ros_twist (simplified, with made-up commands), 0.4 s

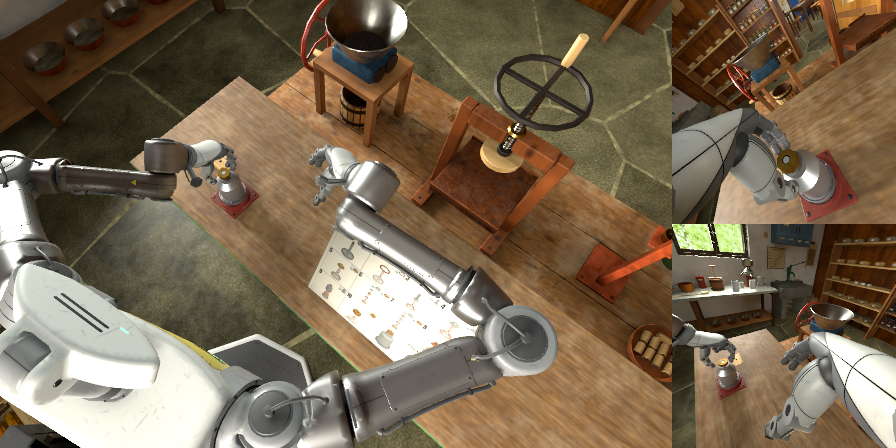R 563 -48 342, -21 45 -87, 90 43 0, 85, tips 10 0 134, 26 102 136, 7 101 135, -11 44 71. L 564 264 150, 0 0 -100, -98 17 0, 48, tips 13 -18 134, 26 -83 136, 7 -83 135, -11 -44 71. Base. Camera 155 -298 1155, 37 18 -91, 44 -90 0

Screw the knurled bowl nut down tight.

right_twist: {linear: {x: 0.000, y: 0.000, z: 0.000}, angular: {x: 0.00, y: 0.00, z: 0.00}}
right_gripper: {position: 0.086}
right_thumb: {thumb_x: 0.000, thumb_y: 0.000, thumb_z: 0.000}
right_index: {index_x: 0.000, index_y: 0.000, index_z: 0.000}
right_middle: {middle_x: 0.000, middle_y: 0.000, middle_z: 0.000}
right_ring: {ring_x: 0.000, ring_y: 0.000, ring_z: 0.000}
left_twist: {linear: {x: 0.004, y: -0.010, z: 0.000}, angular: {x: 0.00, y: 0.00, z: 0.00}}
left_gripper: {position: 0.048}
left_thumb: {thumb_x: 0.000, thumb_y: 0.000, thumb_z: 0.000}
left_index: {index_x: 0.000, index_y: 0.000, index_z: 0.000}
left_middle: {middle_x: 0.000, middle_y: 0.000, middle_z: 0.000}
left_ring: {ring_x: 0.000, ring_y: 0.000, ring_z: 0.000}
cmd_vel: {linear: {x: 0.000, y: 0.000}, angular: {z: 0.000}}
